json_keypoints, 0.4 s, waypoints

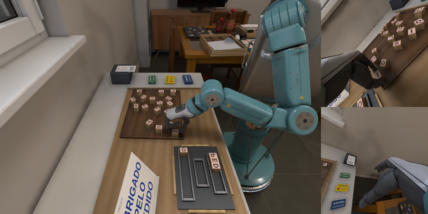R 477 74 448, 0 0 -100, 100 0 0, 96, tips 15 -12 123, 21 106 124, 4 106 125. L 285 495 53, 0 0 -100, -92 -39 0, 18, tips 15 -23 124, 15 -69 126, 7 -44 74. Base. Camera 83 921 555, 42 -65 -64, -84 -54 -1
{"right": {"points": [477.4, 73.3, 568.3, 419.4, 73.9, 448.3, 535.4, 73.7, 448.3], "thumb": [15.0, -12.0, 123.1], "index": [21.2, 105.6, 124.3], "middle": [4.0, 106.3, 125.3]}, "left": {"points": [285.6, 495.6, 173.2, 267.6, 487.9, 53.3, 302.9, 503.0, 53.2], "thumb": [15.3, -23.2, 124.3], "index": [15.0, -69.4, 125.7], "middle": [6.7, -43.8, 74.0]}, "base": [0.0, 0.0, 0.000]}

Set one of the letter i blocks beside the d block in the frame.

{"right": {"points": [477.2, 73.2, 568.3, 419.1, 73.8, 448.3, 535.1, 73.7, 448.3]}, "left": {"points": [285.6, 495.9, 162.3, 272.0, 490.0, 42.3, 298.8, 501.4, 42.3], "thumb": [15.3, -27.1, 124.3], "index": [15.5, -61.3, 125.7], "middle": [6.6, -43.9, 74.2]}, "base": [-0.1, 0.0, 0.000]}
